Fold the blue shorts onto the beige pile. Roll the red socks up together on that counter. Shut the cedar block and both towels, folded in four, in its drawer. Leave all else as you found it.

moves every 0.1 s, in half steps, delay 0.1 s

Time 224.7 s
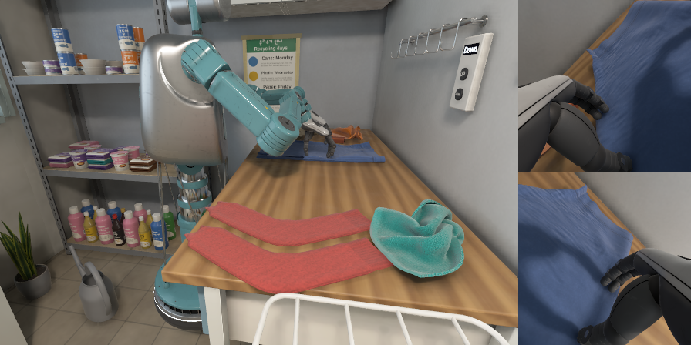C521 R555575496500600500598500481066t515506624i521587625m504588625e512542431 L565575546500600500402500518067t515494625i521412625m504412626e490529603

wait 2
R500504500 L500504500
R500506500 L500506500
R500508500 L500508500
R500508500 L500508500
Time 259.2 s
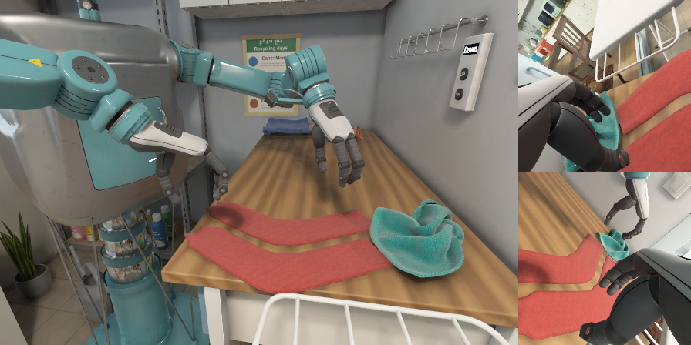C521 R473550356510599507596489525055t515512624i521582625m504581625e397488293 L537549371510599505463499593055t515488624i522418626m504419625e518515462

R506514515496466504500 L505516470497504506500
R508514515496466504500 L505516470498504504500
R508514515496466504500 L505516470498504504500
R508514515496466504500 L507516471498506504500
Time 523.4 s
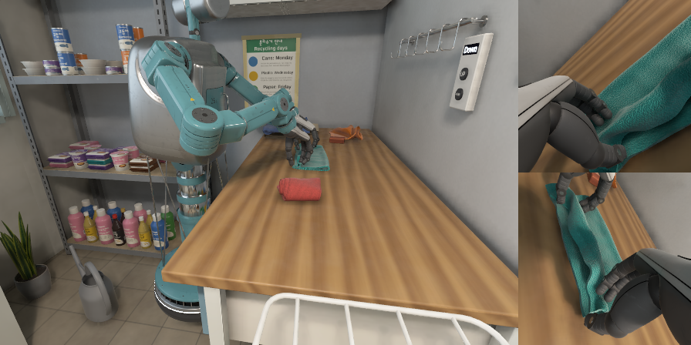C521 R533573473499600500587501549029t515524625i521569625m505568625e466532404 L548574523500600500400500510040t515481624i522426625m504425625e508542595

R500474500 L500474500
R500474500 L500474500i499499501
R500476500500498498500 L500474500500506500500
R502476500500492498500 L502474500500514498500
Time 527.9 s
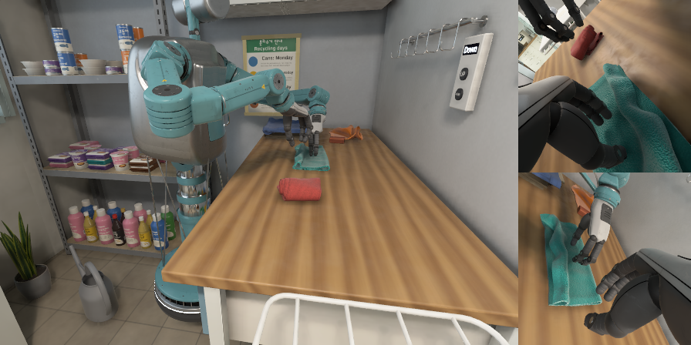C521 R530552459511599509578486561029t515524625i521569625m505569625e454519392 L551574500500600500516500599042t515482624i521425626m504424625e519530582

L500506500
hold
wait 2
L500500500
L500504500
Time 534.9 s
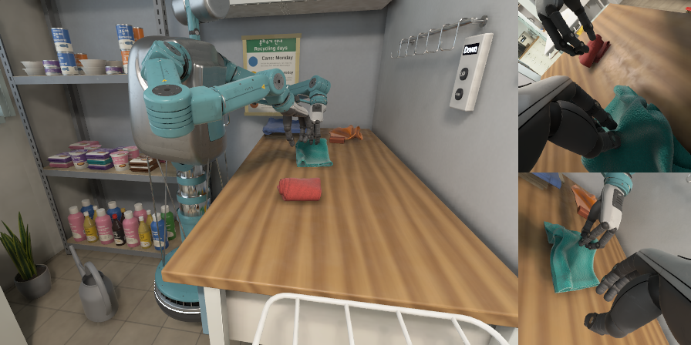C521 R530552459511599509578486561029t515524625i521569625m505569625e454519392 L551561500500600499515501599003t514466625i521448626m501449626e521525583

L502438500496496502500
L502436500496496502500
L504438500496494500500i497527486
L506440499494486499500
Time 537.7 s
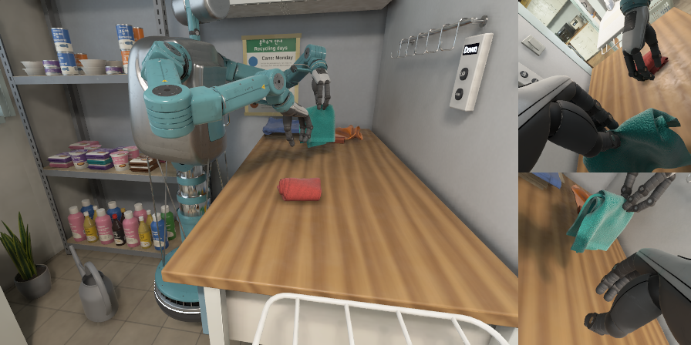C521 R530552458511599508579486560029t515524625i521569625m505569625e453519391 L556531498502599486485514598003t514466625i522448626m503448627e525514587

B501498473
B501497462
B502495453
B502494444
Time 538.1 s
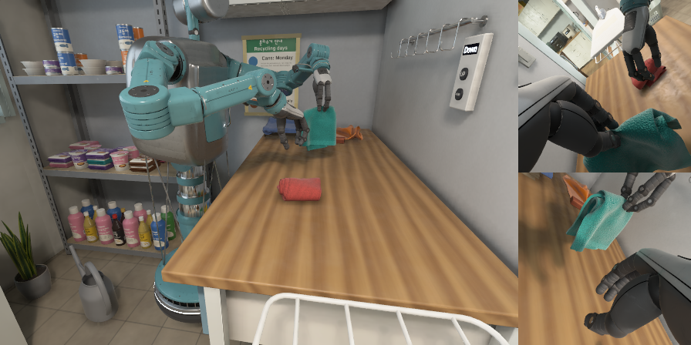C521 R523552446512599507585486551029t515524625i521569625m505569625e439519387 L553531482500599486496514599003t514466625i522448626m503448627e532514574

B502494437
B502493432
L498498500500498500500 B502493428
B503493425
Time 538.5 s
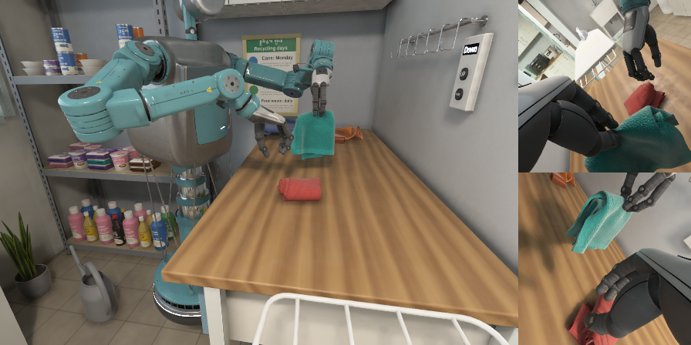C521 R505552423513599505594486532029t515524625i521569625m505569625e410519384 L542531453497599487517514598003t515466625i522448626m503448627e541514547

L500500500 B503493424
B502492425
B502492428
B502493433
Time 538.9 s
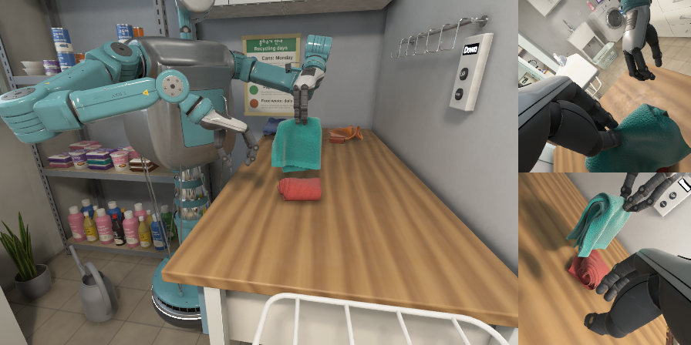C521 R480552404514599501599486509029t515524625i521569625m505569625e379519388 L523531424495599488539513591002t516465625i522448626m503449626e544514516

B502494439
B502495445
R500500500500502500500 B502496453
R500500500 B502497463
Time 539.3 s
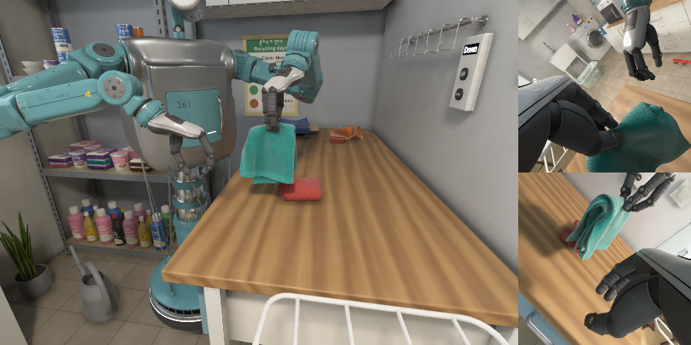C521 R459552393514599499599486492029t515524625i521569625m505569625e357519395 L505531405493599489554513583002t517465625i522447626m503449626e542514492

B501497474
B500498485
hold
hold
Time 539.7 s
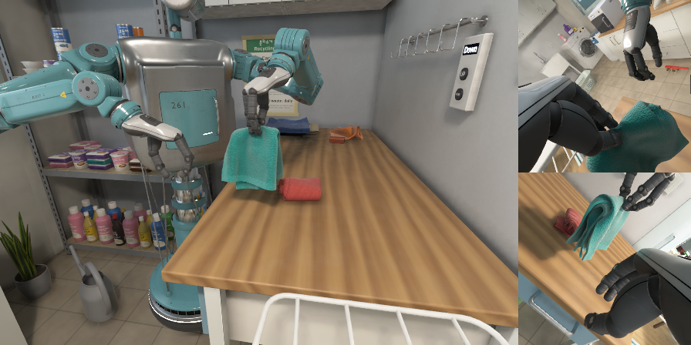C521 R452552391514599498598486486029t515524625i521569625m505569625e350519398 L498531401492599489558513580002t517465625i522447626m503449626e540514485

hold
hold
hold
hold
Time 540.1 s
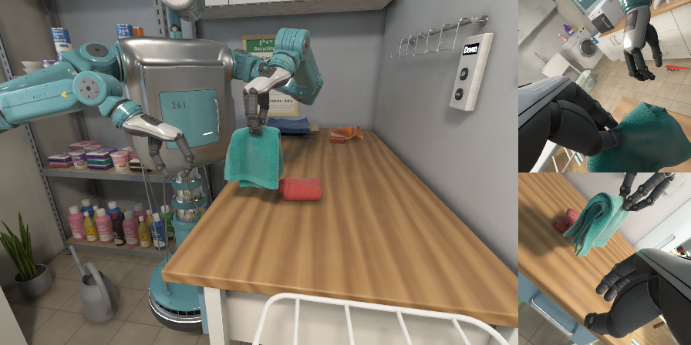C521 R452552391514599498598486486029t515524625i521569625m505569625e350519398 L498531401492599489558514580002t517465625i522447626m503449626e540514486

hold
hold
hold
R495514506499502494500t500497500i500503500m499503500
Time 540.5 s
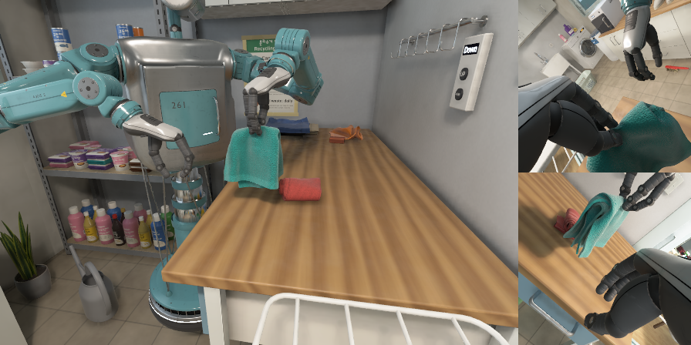C521 R452552391514599498598486486029t515524625i521569625m505569625e350519398 L498531401492599489558514580002t517465625i522447626m503449626e540514486

R489530511497506488500
R482546516496508479500
R480556520495510473500m500501500
R479562522493512471500
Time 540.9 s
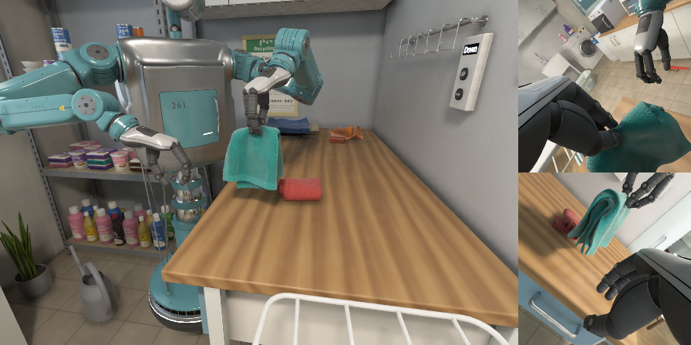C521 R450561394528596494594472481035t515522625i521572625m504572625e341521405 L498531401492599489558514580002t517465625i522447626m503449626e540514486

R484562520493510471500
R490560519491510471500
R494558515491510473500
R494558513491510473500
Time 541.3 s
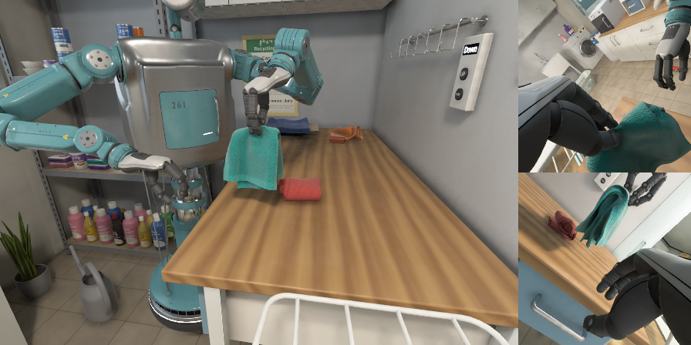C521 R448575398549586486583449476035t515522625i521572625m504572625e334530417 L499531401492599489558514580002t517465625i522447626m503449626e540514486

R495560511489512473500
R493560511489512473500
R493560511489512473500
R495558509489512475500
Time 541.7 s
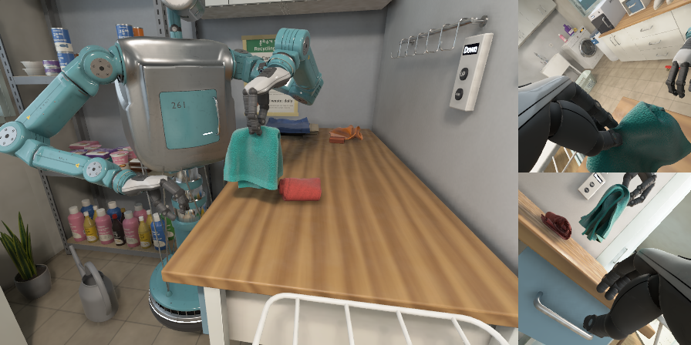C521 R447587400564573475568432474035t515522625i521572625m504572625e335548440 L498531401492599489558514580002t517465625i522447626m503449626e540514486

R497556510489512475500
R499544506492510479500
R500532504494506485500
R500516502497504492500
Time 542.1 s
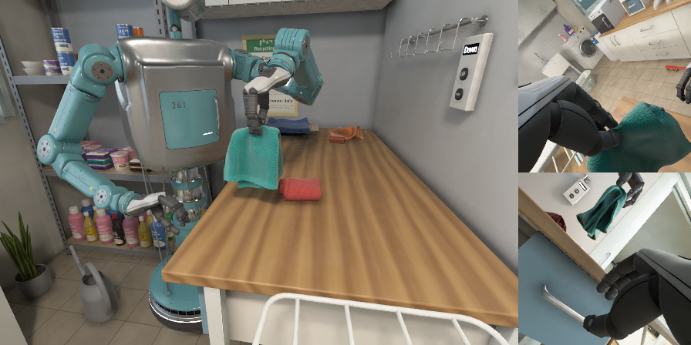C521 R447594400571563468557422474035t515522625i521572625m504572625e343558456 L499531401492599489558514580002t517465625i522447626m503449626e540514486

hold
R500500500500500500500
hold
hold
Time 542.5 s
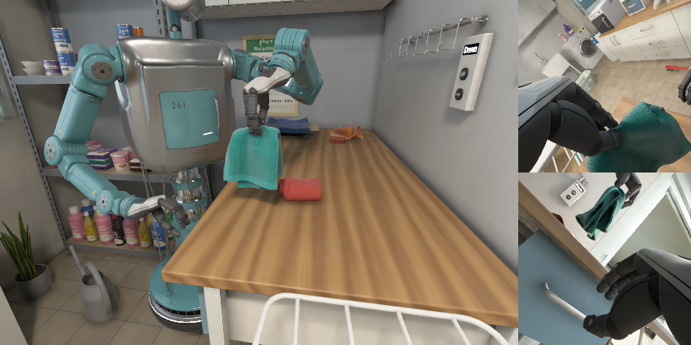C521 R447595401572561467556421474035t515522625i521572625m504572625e343559458 L498531401492599489558514580002t517465625i522447626m503449626e540514486

hold
hold
hold
hold
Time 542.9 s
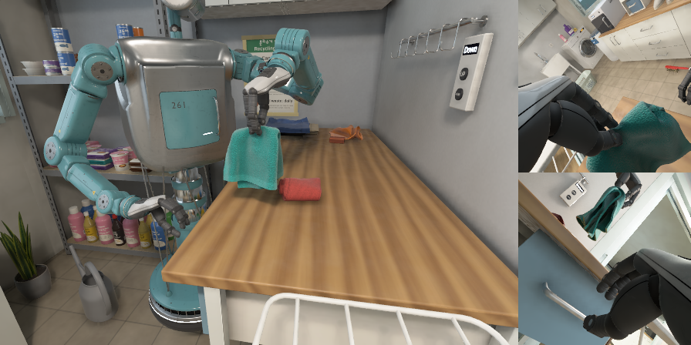C521 R447595401572562467556421474035t515522625i521572625m504572625e343559458 L499531401492599489558514580002t517465625i522447626m503449626e540514486

hold
hold
R506502497498498498500t500503500i500497500m500498500
R511508493497496494500t500505499m500499500
R515514488497494490500t501516497i499490498m500495499
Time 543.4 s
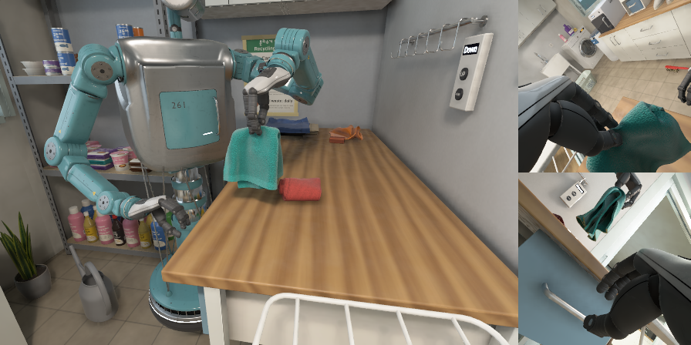C521 R448596400573560467555420476032t515524624i521570625m504571625e345559456 L498531401492599489558514580002t517465625i522447626m503449626e540514486

R520516484495492487500t500501500i500499500m501500500
R524516485495490487500t500509498i500494498m500496499
R524518485495490487500t499494501i500503501m500499501
R524518483495490487500
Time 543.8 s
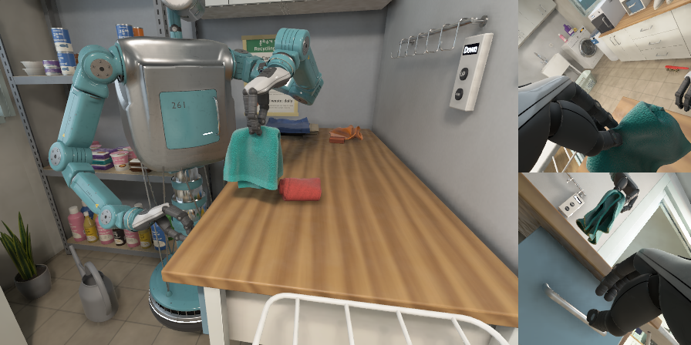C521 R453599397581551471548414482019t515532623i521565624m504568625e352562451 L499531401492599489558514580002t517465625i522447626m503449626e540514486

R522518482495490489500
R518516486495492491500
R513510491497496494500
R508506497498498496500
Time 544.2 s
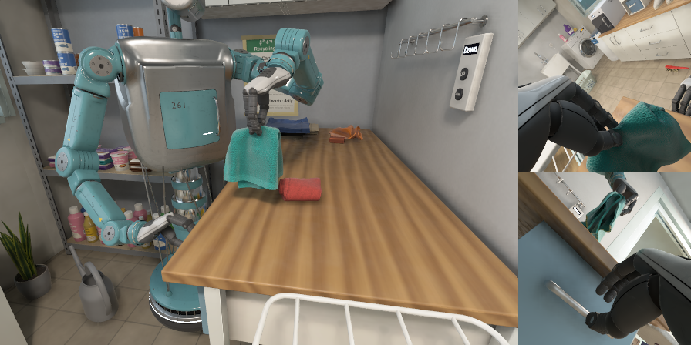C521 R457602394586544474543410487027t515526624i521568625m504568626e360564445 L499531401492599489558514580002t517465625i522447626m503449626e540514486

R502502498
hold
hold
hold
hold
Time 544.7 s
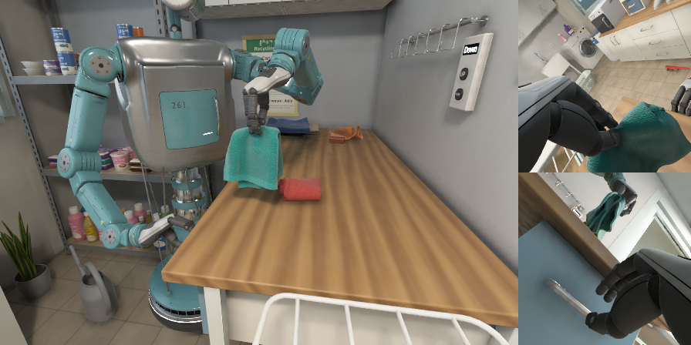C521 R458602394586544474542410488027t515526624i521568625m504568626e361565445 L499531401492599489558514580002t517465625i522447626m503449626e540514486

R504502498
R506504499
R510504497
R510504497
R510504497
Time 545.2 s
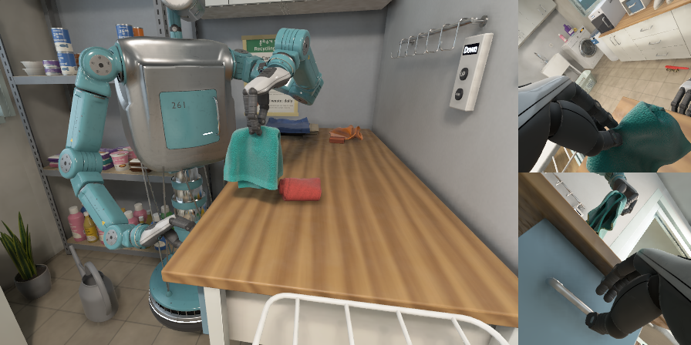C521 R459603393586544474542410488027t515526624i521568625m504568626e363565444 L499531401492599489558514580002t517465625i522447626m503449626e540514486

R508504497
R508506497
R510506497
R510504497
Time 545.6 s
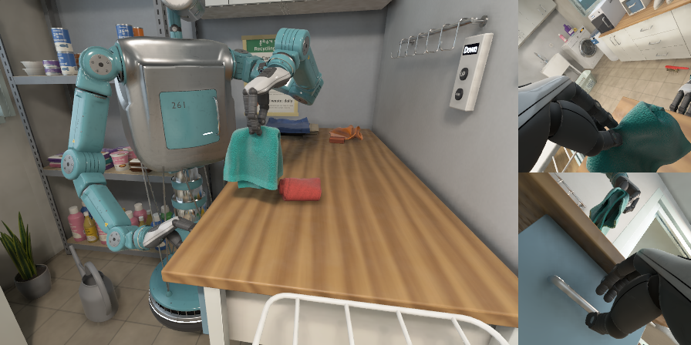C521 R461604393586544474542410488027t515526624i521568625m504568626e366565444 L498531401492599489558514580002t517465625i522447626m503449626e540514486

R510504497
R508506497502500500500
R511506495
R511506495
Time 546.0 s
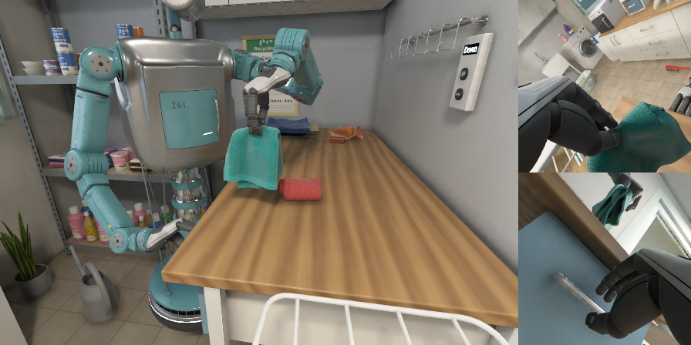C521 R463605392586544474542410487027t515526624i521568625m504568626e368566443 L498531401492599489558514580002t517465625i522447626m503449626e540514486

R510504497
R508504499
R506504499
hold
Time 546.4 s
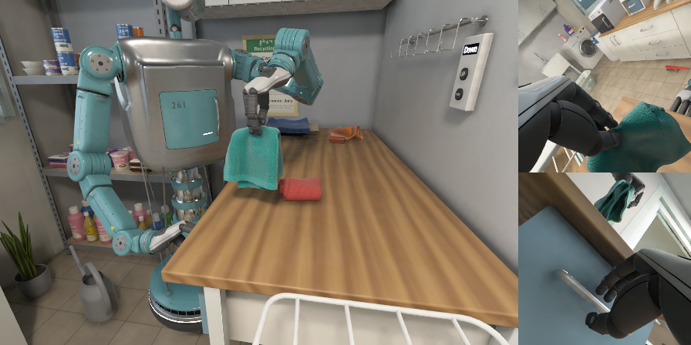C521 R465606392586544474542410487027t515526624i521568625m504568626e371566442 L498531401492599489558514580002t517465625i522447626m503449626e540514486

hold
Ri500499500m500499500
Rt500504501i500495500m500494500
hold
Rt500505500i500495500m500494500
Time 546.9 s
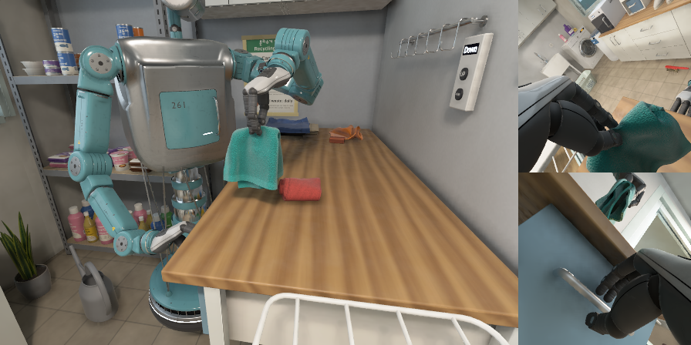C521 R465606392586544474542410487023t515527624i521566625m504565626e371566442 L499531401492599489558514580002t517465625i522447626m503449626e540514486

Rt500506500i500495500m500494500
Rt500506500i500495500m500494500
Rt500505500i500495500m500494500
Rt500506500i500494500m500499499
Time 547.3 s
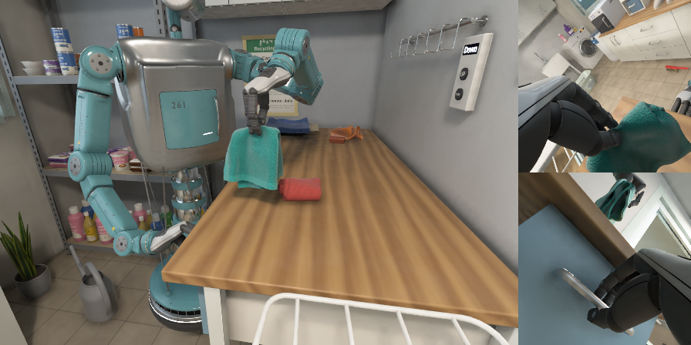C521 R465606392586544474542410487010t515534625i521560626m504559626e371566442 L499531401492599489558514580002t517465625i522447626m503449626e540514486

Rt500504500i500494500
Rt500502500i500497500m500498499
Rt502515494i500491496m500492497
Rt503527487i499482491m501487495
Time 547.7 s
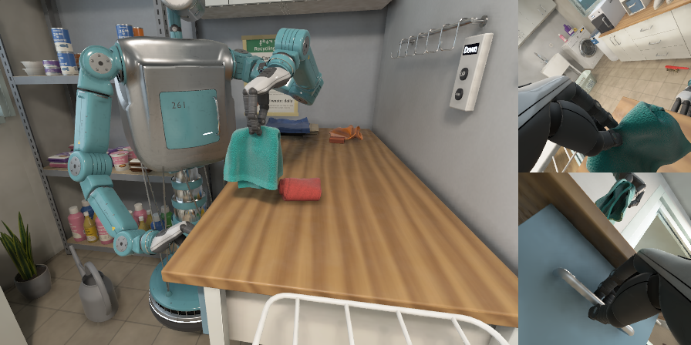C521 R465606392586544474542410487007t515535625i521557626m504559626e371566442 L499531401492599489558514580002t517465625i522447626m503449626e540514486

Rt505535481i498477488m501485493
Rt504534482
hold
Rt504533483
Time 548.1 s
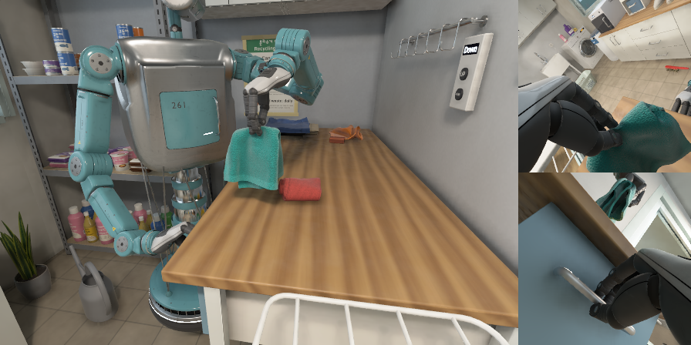C521 R466607391586544474542410487003t515538624i522555625m505557625e371566442 L499531401492599489558514580002t517465625i522447626m503449626e540514486

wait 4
R494498501
R492498501
R488498503
R483498504
R477498503
R473498505
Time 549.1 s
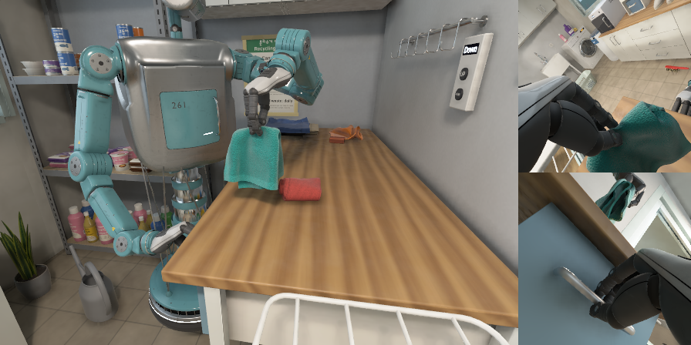C521 R465606391586544474542410487003t515538624i523555625m505558626e370566442 L499531401492599489558514580002t517465625i522447626m503449626e540514486

R467498506
R459498507
R457498509
R463498508
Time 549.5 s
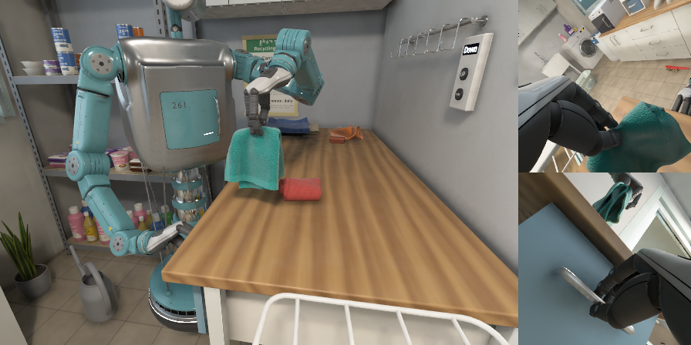C521 R459607393586544474542410487002t515538624i522555625m505557626e366565443 L498531401492599489558514580002t517465625i522447626m503449626e540514486

R481498504
hold
hold
Ri497481490
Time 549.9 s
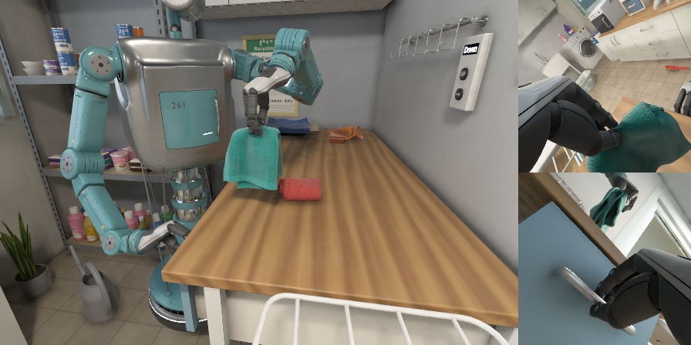C521 R457607393586544474542410487002t515538624i522554625m505556625e364565444 L499531401492599489558514580002t517465625i522447626m503449626e540514486

hold
hold
hold
hold
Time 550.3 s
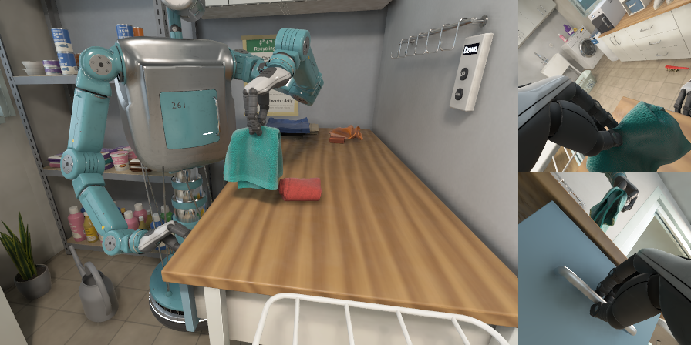C521 R457607393586544474542410487001t515539624i522553624m505556625e364565444 L499531401492599489558514580002t517465625i522447626m503449626e540514486

hold
Ri498484492m500493496
hold
Rt506531484
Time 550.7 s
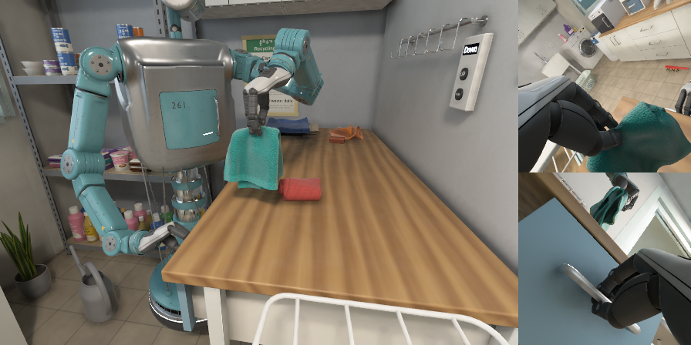C521 R457608393586544474542410487000t514542622i520550623m504551623e364565444 L499531401492599489558514580002t517465625i522447626m503449626e540514486

hold
hold
hold
hold
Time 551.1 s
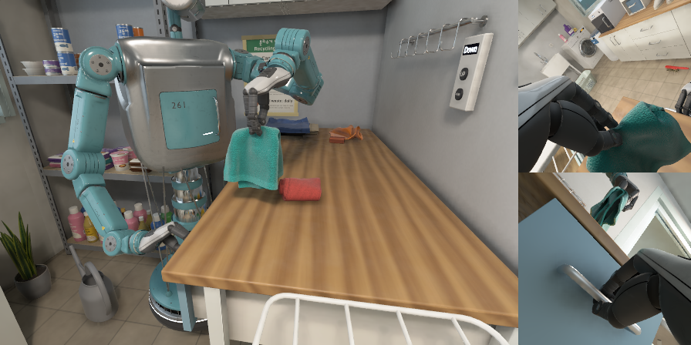C521 R457608393586544474542410487000t514542623i519550623m504551623e365565444 L499531401492599489558514580002t517465625i522447626m503449626e540514486

hold
hold
hold
Rt506531483m500495498
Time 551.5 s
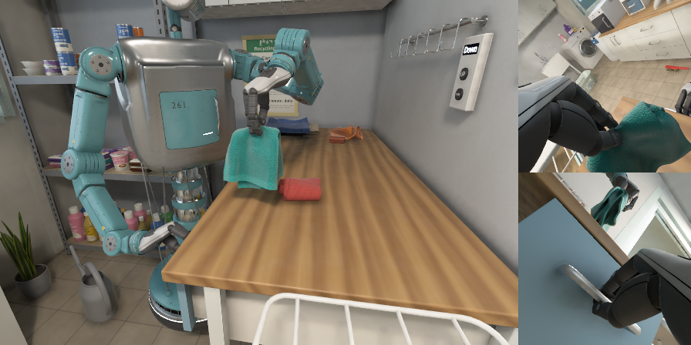C521 R457608393586544474542410487000t514542623i519550623m504551623e365565444 L499531401492599489558514580002t517465625i522447626m503449626e540514486

hold
R496490500t506530484i501484492m501492496
R486490500
R473490503
R463490506
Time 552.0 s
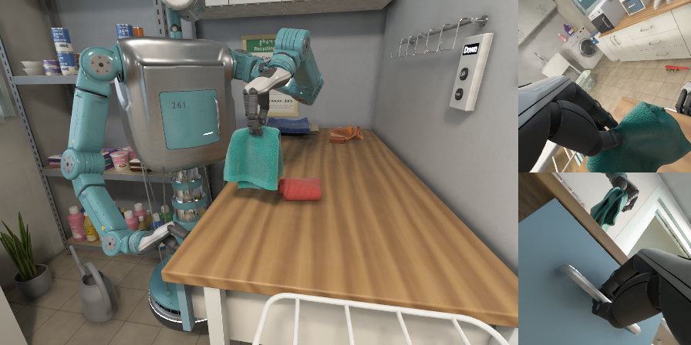C521 R456607393586544474542410487000t514542623i520550623m505550623e363565444 L499531401492599489558514580002t517465625i522447626m503449626e540514486

R457492509
R453492509498500498500
R451492511
R451492511
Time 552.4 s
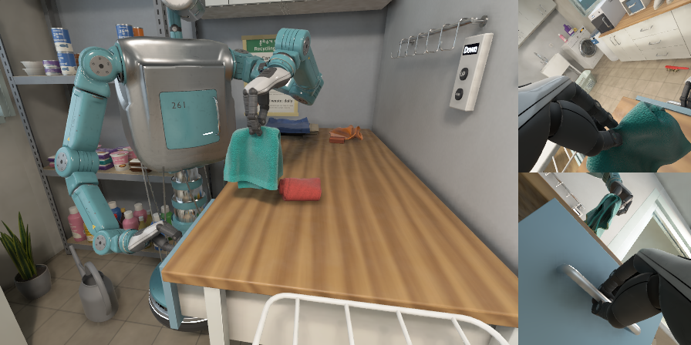C521 R447607395586544474542410487000t514542623i520550623m505550623e357563446 L499531401492599489558514580002t517465625i522447626m503449626e540514486

R451492511
R451492511
R451492511
R451492511
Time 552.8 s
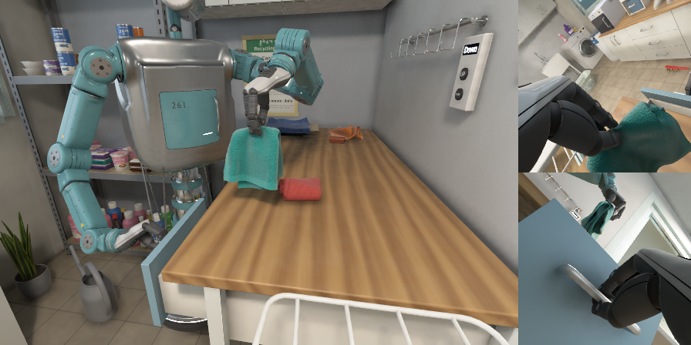C521 R437607397586544474542410487000t514542623i520550623m505550623e350561448 L499531401492599489558514580002t517465625i522447626m503449626e540514486

R451492511
R449494510
R449494510
R451494511
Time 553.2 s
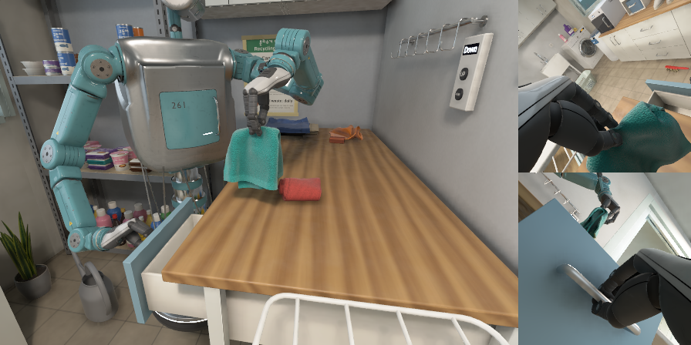C521 R428608399586543474541410487000t514542623i520550623m505550623e345558450 L499531401492599489558514580002t517465625i522447626m503449626e540514486

R451494511
R452494511
R454494511
R456494511
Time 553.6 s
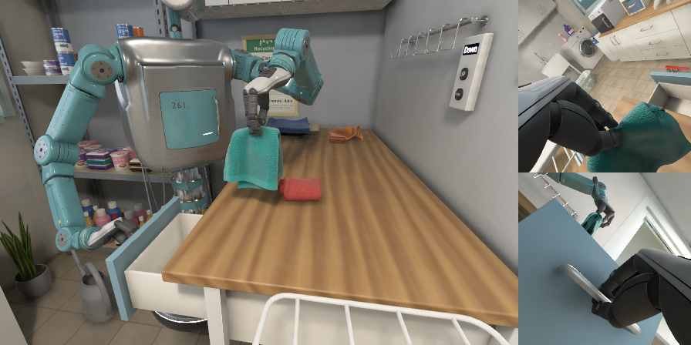C521 R418607400586543474541410487000t514542623i520550623m505550623e340556451 L499531401492599489558514580002t517465625i522447626m503449626e540514486

R459494509
R461494510
R463494508
R467496508
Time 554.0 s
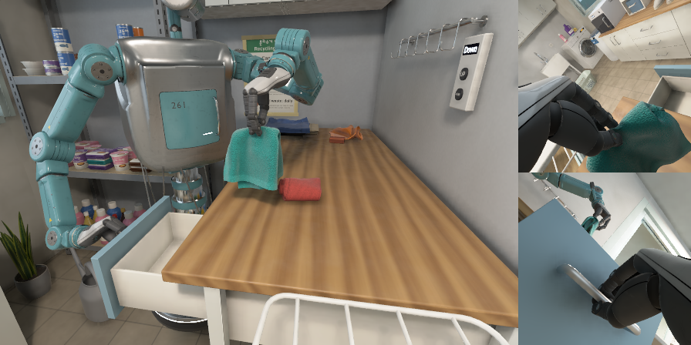C521 R410608402586543474541410487000t514542623i520550623m505550623e337554452 L499531401492599489558514580002t517465625i522447626m503449626e540514486

R471496507
R475494507
R477494507
R479496506
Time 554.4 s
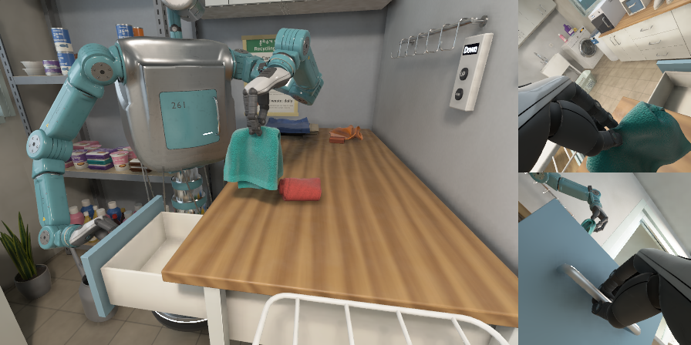C521 R405608403586543474541410487000t514542623i520550623m505550623e336553453 L499531401492599489558514580002t517465625i522447626m503449626e540514486

R483496504
R487496505
R490496503
R492496503500500500500
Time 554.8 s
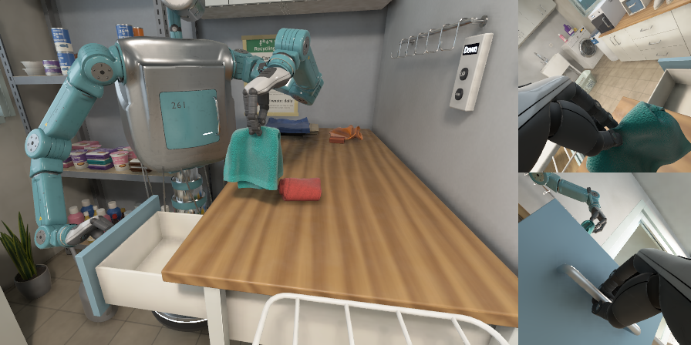C521 R403608403586543474541410488000t514542623i520550623m505550623e335552453 L499531401492599489558514580002t517465625i522447626m503449626e540514486

hold
hold
R500500500
hold
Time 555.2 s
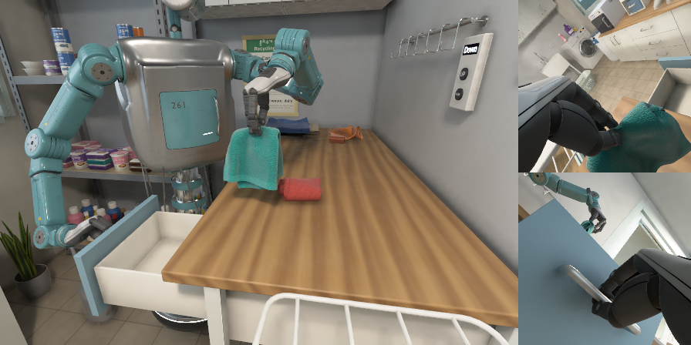C521 R402608403587543474541410488000t514542622i520550623m505550623e335552452 L499531401492599489558514580002t517465625i522447626m503449626e540514486

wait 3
Rt503517493i500490496m500496498
Rt500502500i500499500m500499500
Rt500498500i500502500m500501500
Rt500498499i500502500m500502500
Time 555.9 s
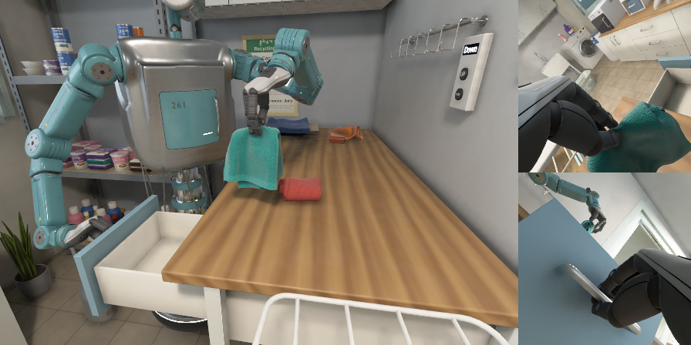C521 R402608403587543474541410488000t514540623i521551624m506550624e335552452 L499531401492599489558514580002t517465625i522447626m503449626e540514486

Rt500498499i500503500m500503500
Rt500498499i500503500m500503500
Rt500491501i500510501m500511501
Rt501488501i500513501m499514501
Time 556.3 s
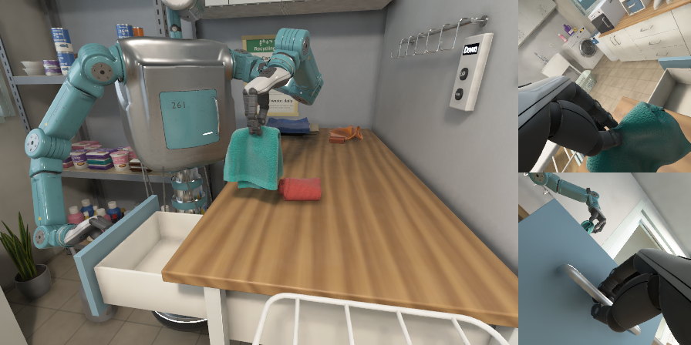C521 R402607403586543474541410488003t514537622i521555624m506555624e335552453 L498531401492599489558514580002t517465625i522447626m503449626e540514486

Rt501489502m499513502
Ri500507501
hold
Ri500502501
